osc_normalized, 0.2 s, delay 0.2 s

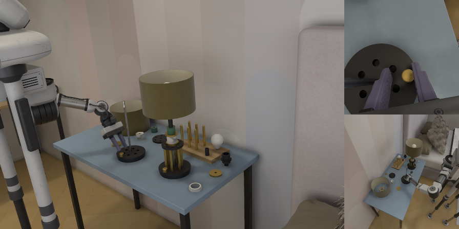R 624 75 72, 1 -57 -82, -100 -2 0, 32. Base. Camera -259 -1215 802, 65 67 -35, 69 -72 -8

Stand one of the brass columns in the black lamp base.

[0.156, 0.104, 0.070, 0.030, 0.006, 0.042, 0.43, 0.000, 0.000, 0.000]
